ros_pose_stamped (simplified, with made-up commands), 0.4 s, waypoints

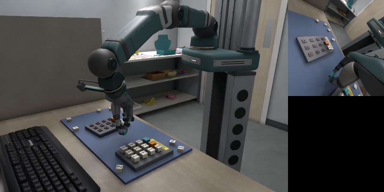R 514 378 54, 2 19 -98, -63 -76 -16, 5, tips 15 32 124, 16 60 125, 7 44 70. Camera 586 1008 365, -21 -93 -30, -98 22 0
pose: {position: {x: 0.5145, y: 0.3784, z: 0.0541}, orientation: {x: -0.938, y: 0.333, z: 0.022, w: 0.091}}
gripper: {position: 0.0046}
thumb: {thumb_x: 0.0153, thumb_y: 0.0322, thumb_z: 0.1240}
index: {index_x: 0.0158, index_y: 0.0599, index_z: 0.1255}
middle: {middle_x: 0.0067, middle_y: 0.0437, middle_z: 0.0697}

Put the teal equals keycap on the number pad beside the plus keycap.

pose: {position: {x: 0.5214, y: 0.3517, z: 0.0728}, orientation: {x: -0.966, y: 0.126, z: 0.090, w: 0.205}}
gripper: {position: 0.0000}
thumb: {thumb_x: 0.0160, thumb_y: 0.0390, thumb_z: 0.1223}
index: {index_x: 0.0166, index_y: 0.0536, index_z: 0.1237}
middle: {middle_x: 0.0067, middle_y: 0.0437, middle_z: 0.0662}
